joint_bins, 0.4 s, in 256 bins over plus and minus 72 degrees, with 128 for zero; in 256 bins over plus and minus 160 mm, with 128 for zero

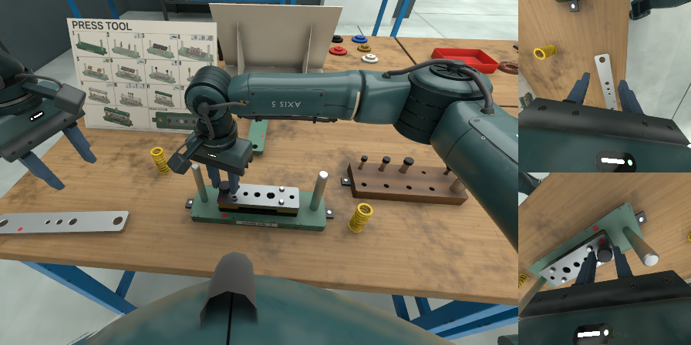R joints 86 9 -92 88 -94 88 -72, 433 36 933, 0 0 -100, 47 88 0, 31. L joints 127 60 -120 116 -73 85 -67, 399 271 1041, 0 0 -100, -89 46 0, 52. Torso joints 399. Base. Head -5 48. Camera 108 -7 1325, 67 -6 -74, -9 -100 0

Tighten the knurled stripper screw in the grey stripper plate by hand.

129 128 127 128 129 127 43 72 128 128 128 128 128 128 128 120 128 128 128 128 128 128
